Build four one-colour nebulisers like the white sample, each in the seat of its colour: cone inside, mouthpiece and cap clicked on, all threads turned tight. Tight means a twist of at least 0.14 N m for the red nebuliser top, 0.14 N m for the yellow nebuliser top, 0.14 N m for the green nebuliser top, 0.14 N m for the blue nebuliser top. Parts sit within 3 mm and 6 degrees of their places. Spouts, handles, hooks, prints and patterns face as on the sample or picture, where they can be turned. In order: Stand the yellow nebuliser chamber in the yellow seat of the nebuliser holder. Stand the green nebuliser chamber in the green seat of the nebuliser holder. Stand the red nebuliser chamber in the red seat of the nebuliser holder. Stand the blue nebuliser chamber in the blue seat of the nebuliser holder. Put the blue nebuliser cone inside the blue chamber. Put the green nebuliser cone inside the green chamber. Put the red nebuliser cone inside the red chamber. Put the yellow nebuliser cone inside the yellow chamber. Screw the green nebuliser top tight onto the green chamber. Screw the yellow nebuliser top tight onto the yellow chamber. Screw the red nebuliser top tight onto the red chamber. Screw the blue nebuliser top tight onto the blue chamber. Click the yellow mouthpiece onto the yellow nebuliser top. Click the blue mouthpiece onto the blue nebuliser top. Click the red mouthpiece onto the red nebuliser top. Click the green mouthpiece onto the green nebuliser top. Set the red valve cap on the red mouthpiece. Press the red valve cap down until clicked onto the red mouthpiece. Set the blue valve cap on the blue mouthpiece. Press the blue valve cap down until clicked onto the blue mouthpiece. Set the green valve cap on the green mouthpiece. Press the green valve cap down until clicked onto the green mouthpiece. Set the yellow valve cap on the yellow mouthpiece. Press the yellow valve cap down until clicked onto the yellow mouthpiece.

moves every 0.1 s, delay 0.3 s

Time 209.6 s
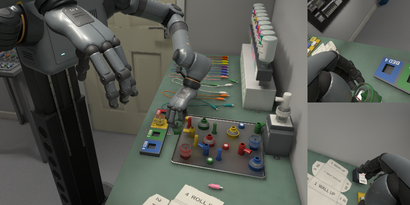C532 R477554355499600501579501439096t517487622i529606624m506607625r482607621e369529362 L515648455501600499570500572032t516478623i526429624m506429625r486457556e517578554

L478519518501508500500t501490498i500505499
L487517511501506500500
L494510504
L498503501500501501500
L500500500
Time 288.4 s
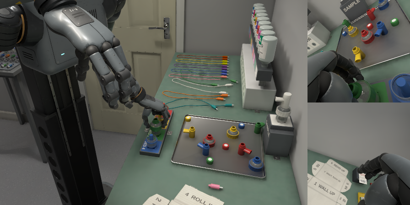C532 R477554355499600501579501439096t517487622i529606624m506607625r482607621e369529362 L497663469500600501401500486044t517484624i526424625m506423625r487460567e432611546

Lt502475494i499511497m500510496
L500500500500509500500t502477495m500511497r500500497e509498513
L500500500500528500500t502476494i499513497m500513496r500500497
L500500501499542500500t502476495
L500500502499547500500r500500497e549477550
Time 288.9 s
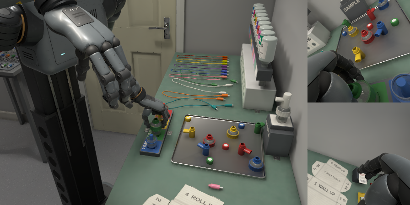C532 R476555355499600501579501439096t517487622i529606623m506607625r482607621e369529362 L497663469500600501400500491040t517482623i526425624m506425624r487459564e433611548

L500500501499548500500r500500497
L500500500500548500500
L500500499500548500500r500499497e576462526
L500500499500548501500
L500500500499548501500
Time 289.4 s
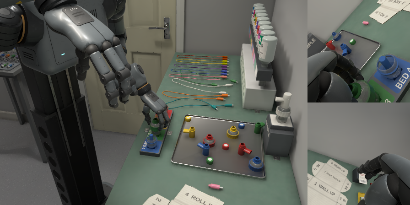C532 R477554355500600501579501439096t517487622i529606624m506607625r482607621e369529362 L497663469501600500428501570040t517482623i526425624m506425624r487459559e459599572

L500500500499546501500i499512498r500499499
L501500500500542501500
L502500500500534501500
L501500500500527501500
L500500500500525500500e528480479
